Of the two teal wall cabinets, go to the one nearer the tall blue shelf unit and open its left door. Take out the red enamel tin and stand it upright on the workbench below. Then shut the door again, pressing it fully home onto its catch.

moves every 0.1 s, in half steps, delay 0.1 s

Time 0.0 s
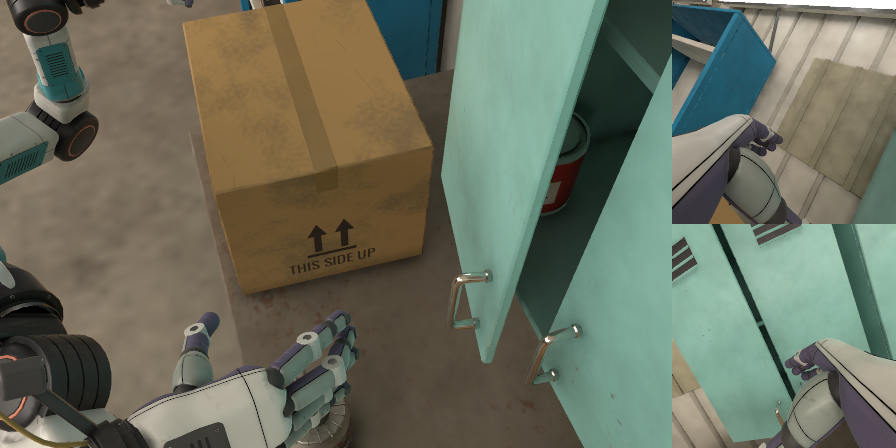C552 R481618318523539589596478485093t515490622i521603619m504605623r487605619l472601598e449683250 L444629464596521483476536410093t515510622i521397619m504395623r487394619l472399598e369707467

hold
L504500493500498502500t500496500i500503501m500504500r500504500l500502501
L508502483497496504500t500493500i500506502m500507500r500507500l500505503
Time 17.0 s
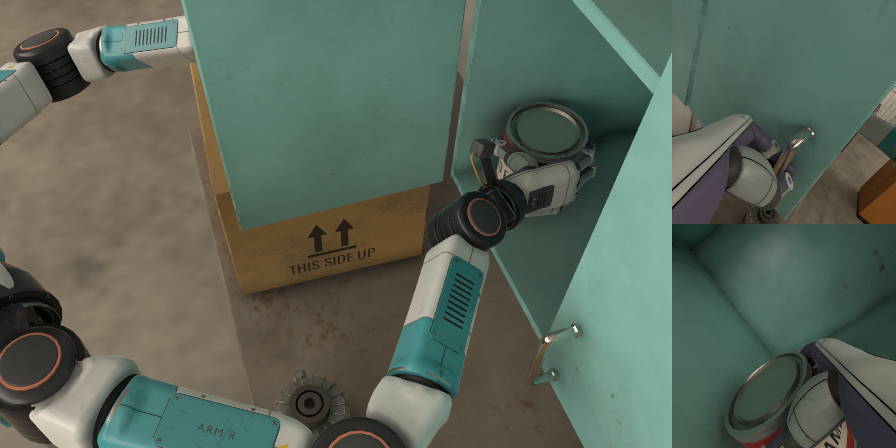C552 R563675417514530595599499486093t515489621i521608616m504605623r487606619l472600599e498667302 L460676412472544415405501532000t514455620i521450620m503452620r487447620l472450606e374680474

Rt500517502i500493502r500495502
Rt500518502m500492501
Rt499520502i500492502m500491501
Rt499521502r501496501
Rt499522502i500491503
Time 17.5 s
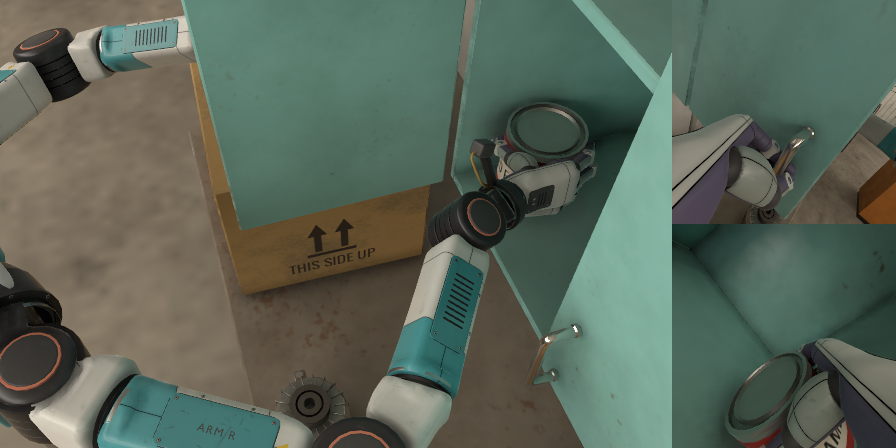C552 R563675418514530594599499486093t515490621i521607616m504604623r488606619l472600599e498667302 L460676412472544415405501532000t514455620i521450620m503452620r487447620l472450606e374680474

Rt499524502m500491501
Rt499525502i500491503m500490502r500494502
Rt499526502i500489503m500489502r500493502
hold
Rt499528502i500488504
Rt499530501m500488501
Rt499532501
Rt499533501i500487503r501493502
Rt499533501i500485504m501487502r501492502
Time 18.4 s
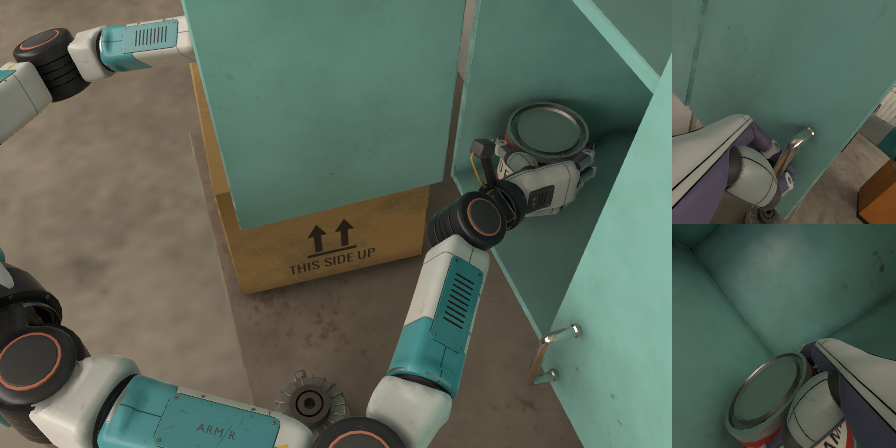C552 R563674417514530595599499486093t515490622i521608616m504605623r487606619l472600599e498667302 L460676412472544415405501532000t514455620i521450620m503452620r487447620l472450606e374680474

Rt499534501m501486502
Rt499536500i500484504m501485502
hold
Rt499538499i500483504r500491503
Rt499539499m500484501r500490503
Rt499540499i500482505
R502500500t499541499m500483502
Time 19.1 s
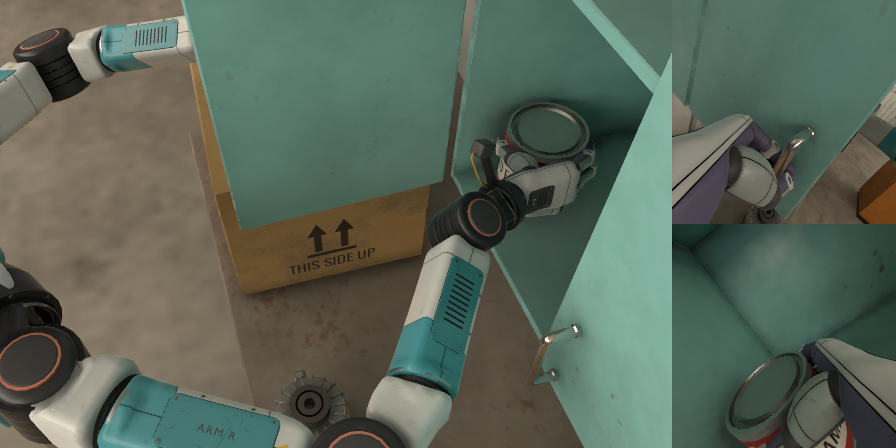C552 R563675417514530595599500486093t515491622i521608616m504605623r487606619l472600599e498667302 L460676412472544415405501532000t514455620i521450620m503452620r487447620l472450606e374680474

R502492500
R502484498
R503470496
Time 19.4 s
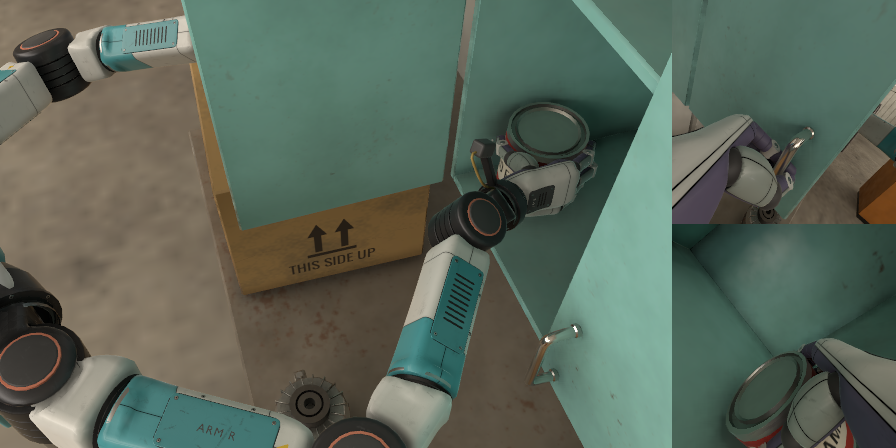C552 R563674417514530594599500486093t515491622i521608616m504605623r487606619l472600599e498667302 L460676412471544415405501532000t514456620i521450619m503452620r487447620l472450606e374680474

R501460494 Li498519490
R501458494t504540499m502482502r502492503
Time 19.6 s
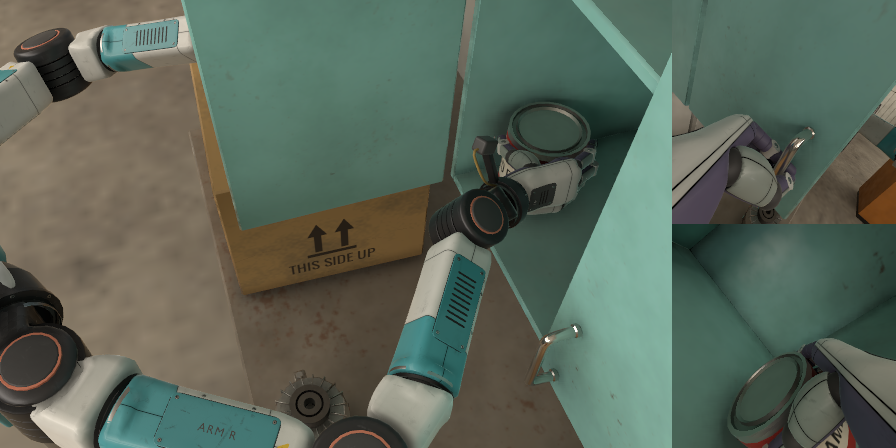C552 R564673417514530594599500486093t511491622i520608616m503605623r486607619l472600599e498666302 L460676412471544415405501532000t514456620i521450619m504452620r487448620l472450606e374680474

R501466496
R500478498t506540499i500481504r502490503 Lt509465477
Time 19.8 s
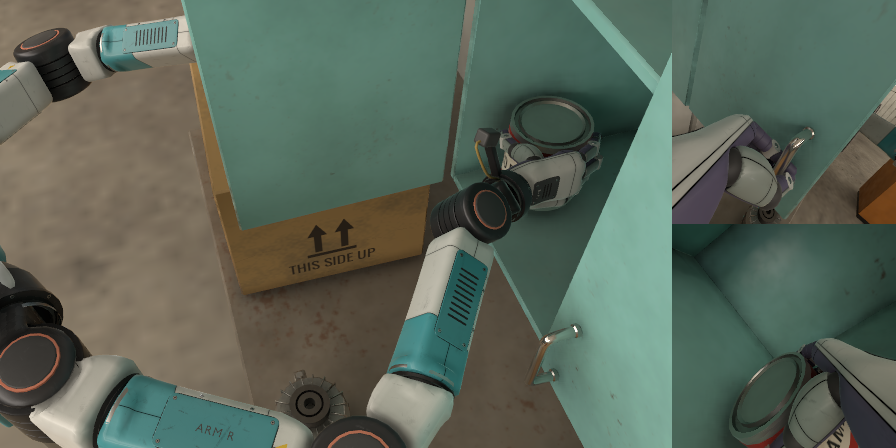C552 R564669417514530594599500486093t510491622i520608616m503606623r486607618l472600599e498665302 L460676412472544415405501532000t514455620i522450619m504452620r487447620l472450606e374680474

Rt507539499r502487504 Li497519490
hold
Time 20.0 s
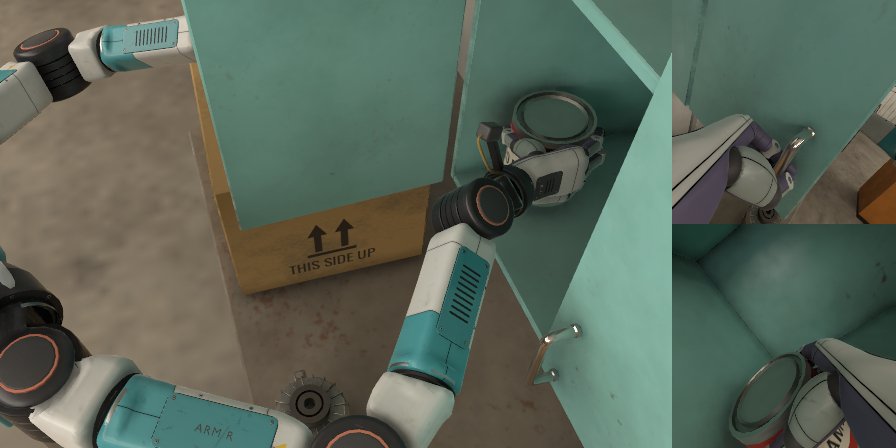C552 R564667417514530594599500486093t510491622i521608616m503606623r487608618l472600599e498664302 L460676412471544415405501532000t514455620i522450619m504452620r487447620l472450606e374680474

hold
hold
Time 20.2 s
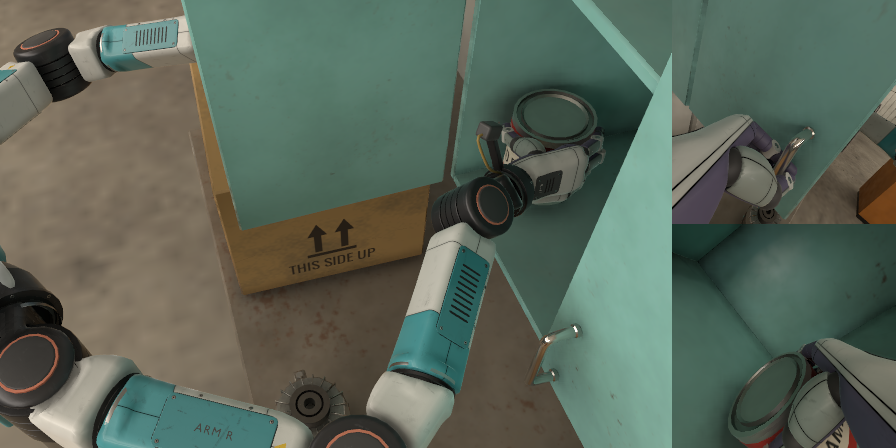C552 R564667417514530594599500486093t512491622i520608616m503605623r487607619l472600599e498664302 L460676412471544415405501532000t514455620i522451619m504452620r487447620l472450606e374680474

Li497520490
R498494498t506539499m501481502r501488503 Lr501508497
hold
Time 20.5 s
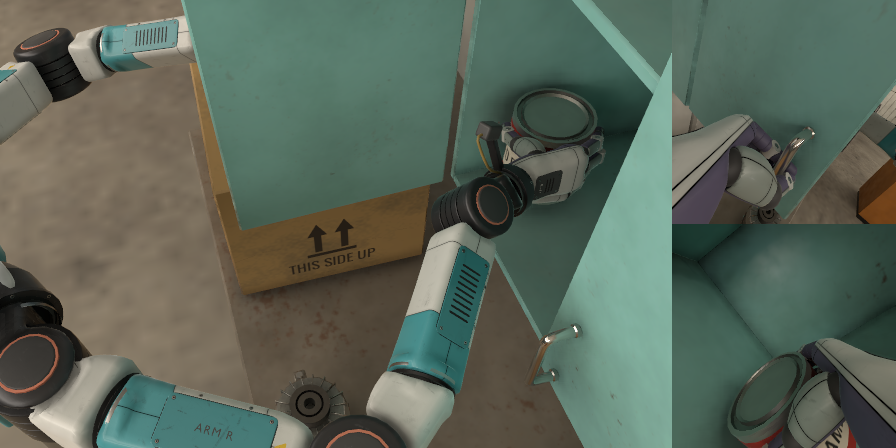C552 R564667417514530594599500486093t513491622i520608616m503605623r487607619l472600599e498664302 L460676412471544415405501532000t514455620i522451619m504452620r487447620l472450606e374680474

R498494498 Lt510464477
Rr502491503
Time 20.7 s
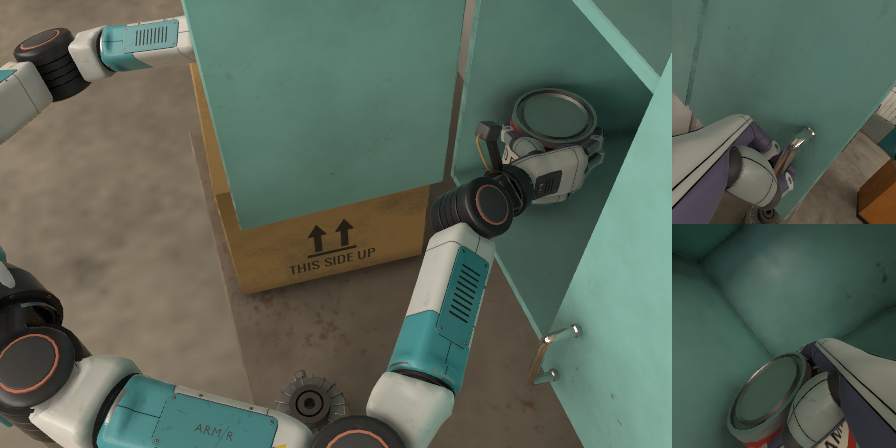C552 R564667417514530594599500486093t514491622i520608616m503605623r486606619l472600599e498664302 L460676412471544415405501532000t514456620i521451619m504452620r487448620l472450606e374680474

Rr502488503
R499494496 Lm501507497
R490494490500498500500t504539499r502490503 Lt510464476
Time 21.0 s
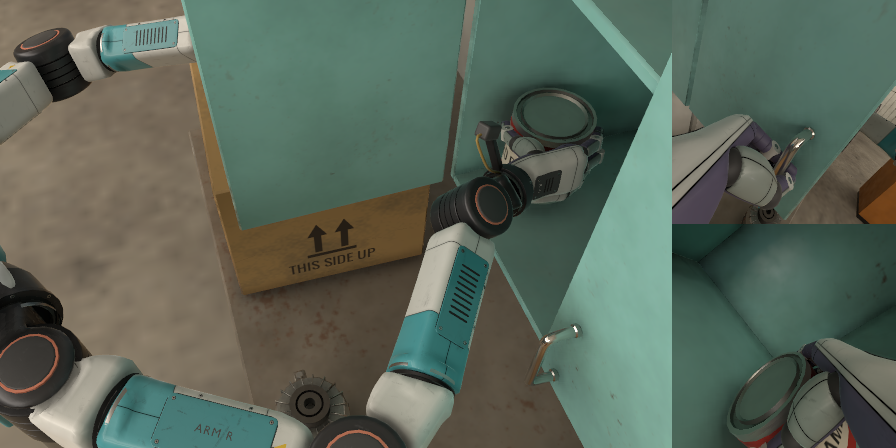C552 R564667417514530594599500486093t514491622i520608616m503605623r486606619l472600599e498664302 L460676412471544415405501532000t514456621i521451619m504452620r487448620l472450606e374680474

R477492483502496500500r502488503
R459488471502492500500
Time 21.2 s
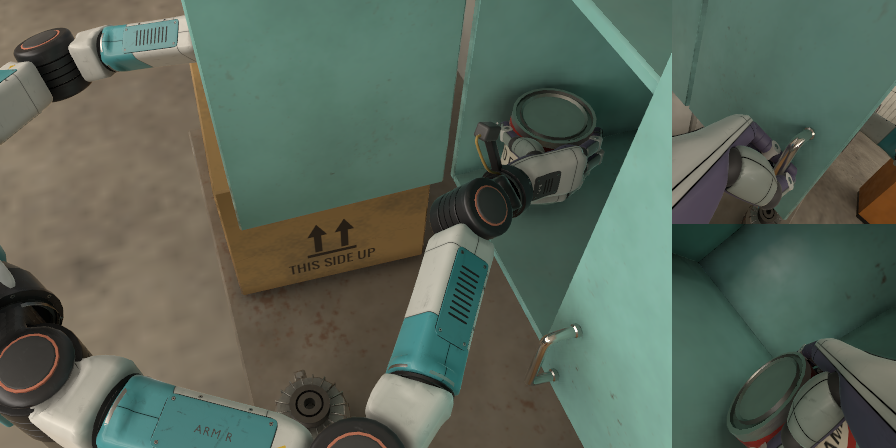C552 R563667416513530595599500486093t514491622i520608616m503605623r486606619l472600599e497664301 L460676412471544415405501532000t514456621i521451619m503453620r487448620l472450606e374680474

R441486459502486500500
R424486450502484500500
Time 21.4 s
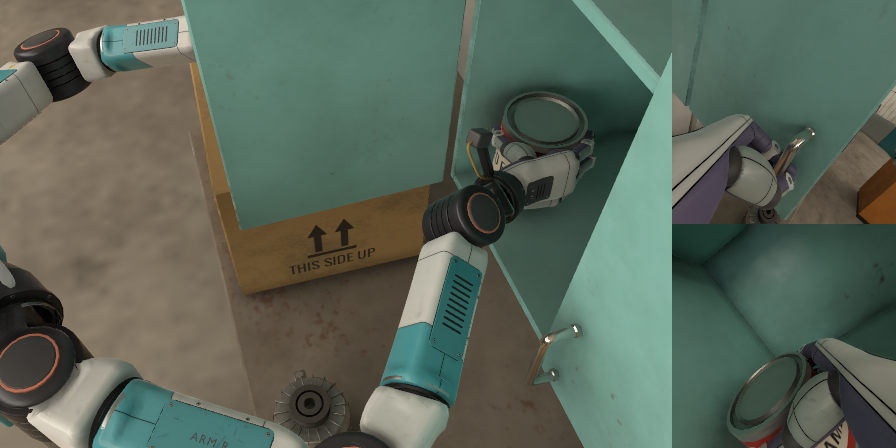C552 R559666413511529595599500489093t514491622i520608616m503605623r486606619l472600599e496664297 L460676412471544415405501532000t514456621i521451619m503453620r487448620l472450606e374680474

R413490446502482500500
R409500447502478500500
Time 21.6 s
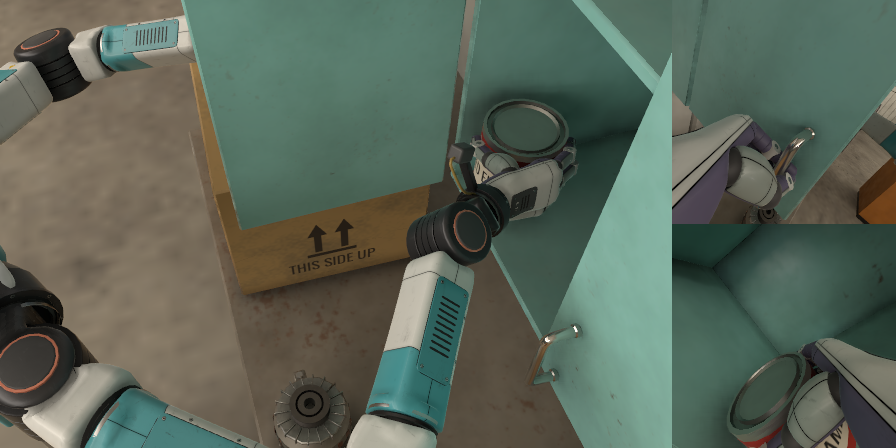C552 R550665408505528596600500495093t514491622i520608616m503605623r486606619l472600599e492664289 L460676412471544415405501532000t514456621i521451619m503453620r487448620l472450606e374680474

R410514449502476500500t503539499
R417532457502476500500
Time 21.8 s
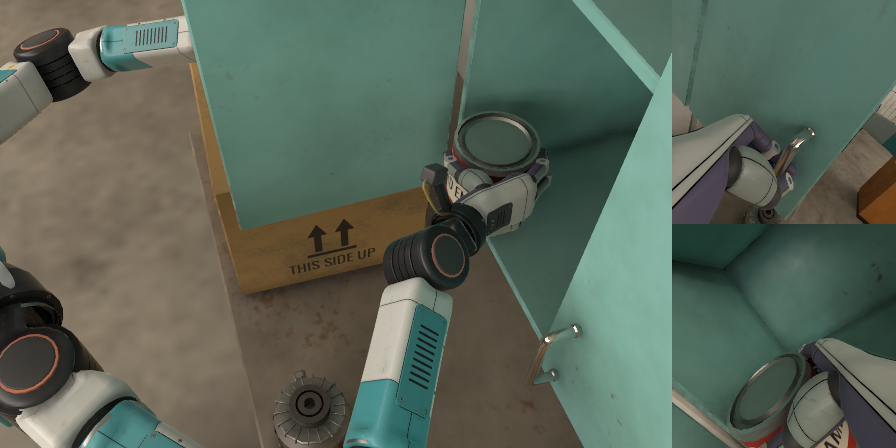C552 R540665402498528596600500502093t514491622i520608616m503605623r486606619l472600599e488665280 L460676412472544415405501532000t514456621i521451619m503453621r487448620l472450606e374680474

R426550462502474500500 Lr502508496
R440572472500474500500
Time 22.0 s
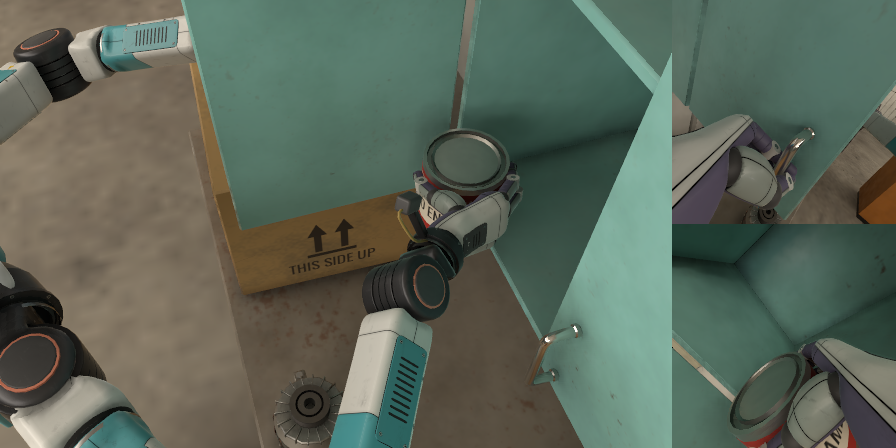C552 R531668397490527596599500511093t514491622i520608616m503605623r486606619l472600599e482665273 L460676412472544415405501532000t514456621i521451619m503453620r487448620l472450606e374680474

R457588479500474500500t502538499
R472598488500476500500
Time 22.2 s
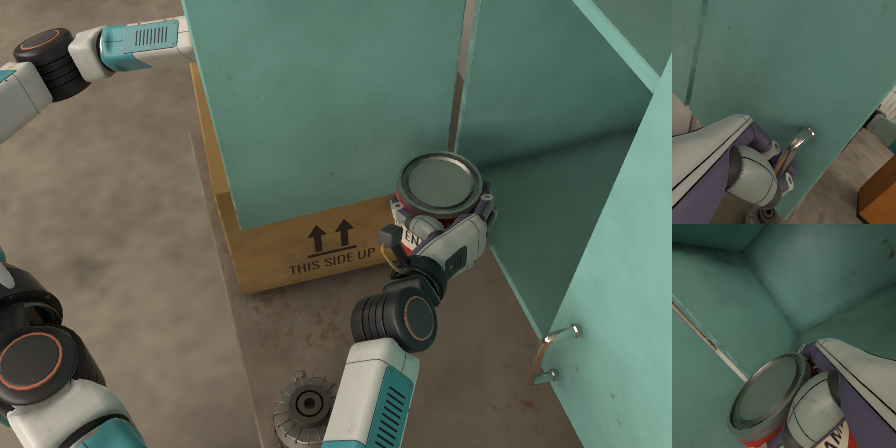C552 R523675394481527594598500520093t514491622i520608616m503605623r486606619l472600599e478665268 L460676412472544415405501532000t514456621i521451619m503453620r487448620l472450606e374680474

R481604494500480502500 Lr501507497
R487608502500482502500
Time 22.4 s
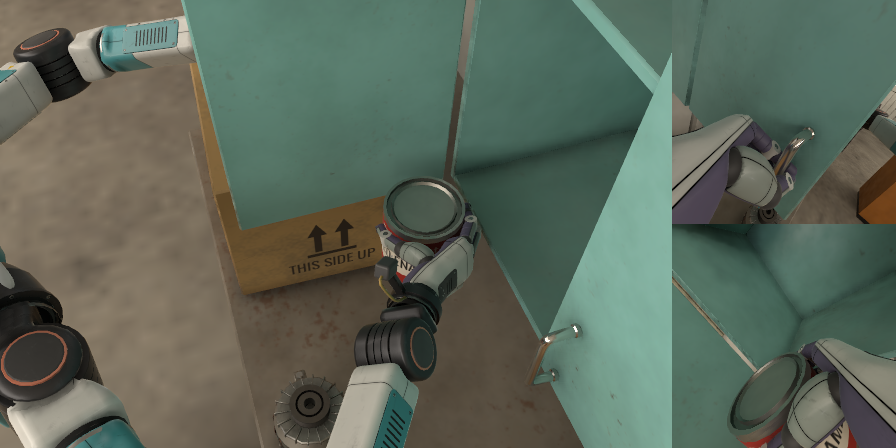C552 R520686392472527592596499529093t514491622i520608616m503605623r486606619l472600599e477666267 L460676412471544415405501532000t514456621i521451619m503453620r488448620l472450606e374680474

R493608505500484500500
R496606507500488500500
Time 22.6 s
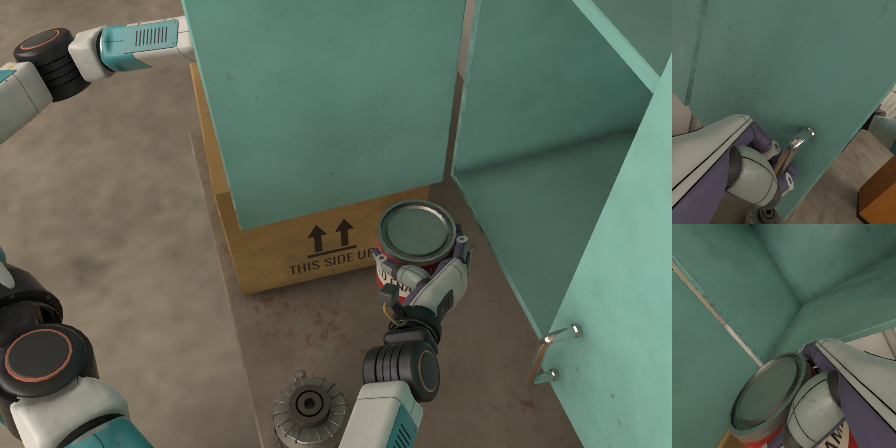C552 R518698392465527590593500536093t513491622i520608616m503605623r486606619l472600599e479667269 L460676412472544415405501532000t514456621i521451619m503453620r487448620l472450606e374680474

R498604508500490500500r502487503
R501602506500490500500e537522550 Li497520489
